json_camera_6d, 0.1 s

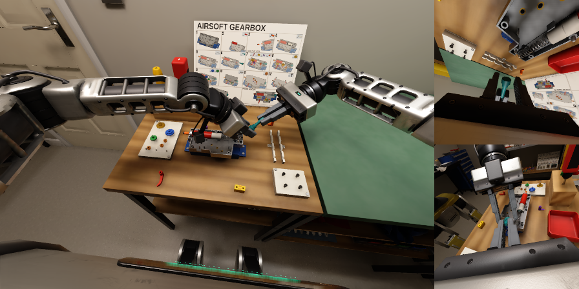R 133 -72 444, -86 49 16, -31 -75 59, 7. L 92 -46 454, 66 27 70, -31 -75 58, 32. Base. Head 6 52. Camera 438, 0 -62 -79
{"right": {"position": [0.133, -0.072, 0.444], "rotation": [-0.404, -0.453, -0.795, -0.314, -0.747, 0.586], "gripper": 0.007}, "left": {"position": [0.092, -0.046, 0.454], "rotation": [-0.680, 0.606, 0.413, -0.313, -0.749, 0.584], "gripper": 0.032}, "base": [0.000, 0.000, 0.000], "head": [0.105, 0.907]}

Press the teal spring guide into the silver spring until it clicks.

{"right": {"position": [0.133, -0.072, 0.444], "rotation": [-0.404, -0.453, -0.795, -0.314, -0.747, 0.586], "gripper": 0.000}, "left": {"position": [0.093, -0.046, 0.456], "rotation": [-0.680, 0.606, 0.413, -0.314, -0.749, 0.583], "gripper": 0.032}, "base": [0.000, 0.000, 0.000], "head": [0.104, 0.907]}
